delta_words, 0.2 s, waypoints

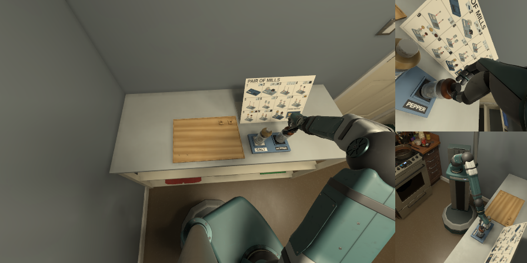R 516 703 399, 30 95 -5, 14 0 99, 28, tips 15 25 124, 24 68 125, 6 69 125. Base. Head 62 62. Camera 885, 0 88 47, 100 0 0

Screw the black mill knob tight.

R down 1 tipaway 0 close 8t500504500i500496500m500495500 B500500500
